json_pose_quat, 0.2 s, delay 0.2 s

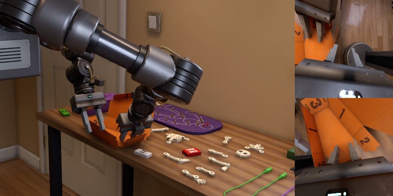R 481 -74 817, 13 59 -80, 98 -20 1, 30. L 377 -34 857, -4 -57 -82, -100 7 0, 39. Base. Camera -293 -1142 1328, 60 75 -27, 79 -62 3
{"right": {"position": [0.481, -0.074, 0.817], "rotation": [0.198, -0.735, -0.599, -0.248], "gripper": 0.030}, "left": {"position": [0.377, -0.034, 0.857], "rotation": [0.220, 0.652, -0.696, 0.207], "gripper": 0.039}, "base": [0.000, 0.000, 0.000]}

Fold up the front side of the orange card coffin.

{"right": {"position": [0.480, -0.074, 0.806], "rotation": [0.195, -0.737, -0.600, -0.241]}, "left": {"position": [0.401, -0.036, 0.852], "rotation": [0.220, 0.653, -0.695, 0.206], "gripper": 0.040}}
